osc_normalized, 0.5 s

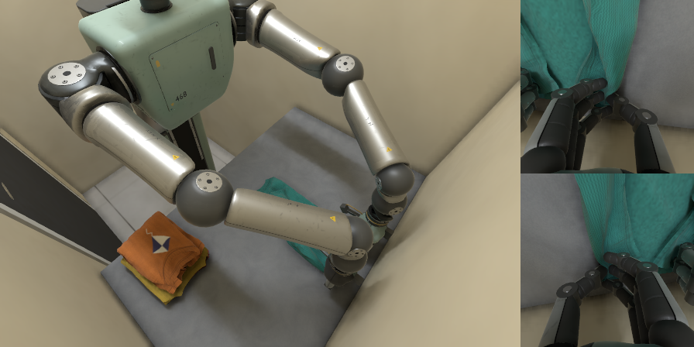R 680 -47 21, 8 11 -99, 3 99 11, 0, tips 0 -9 145, 23 4 144, 0 9 148, -23 -4 144. L 685 85 21, 7 -10 -99, 3 99 -10, 0, tips 0 7 145, 23 -10 145, 0 -10 148, -23 4 144. Base. Camera 633 -310 785, -39 42 -82, 75 66 -2

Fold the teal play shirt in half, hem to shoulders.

[-0.092, 0.001, 0.175, 0.022, -0.113, -0.012, 1.00, 0.000, 0.000, 0.000, 0.000, 0.000, 0.000, 0.000, 0.000, 0.000, 0.000, 0.000, 0.000, -0.095, 0.004, 0.176, -0.022, -0.099, 0.015, 1.00, 0.000, 0.000, 0.000, 0.000, 0.000, 0.000, 0.000, 0.000, 0.000, 0.000, 0.000, 0.000, 0.000, 0.000, 0.000]
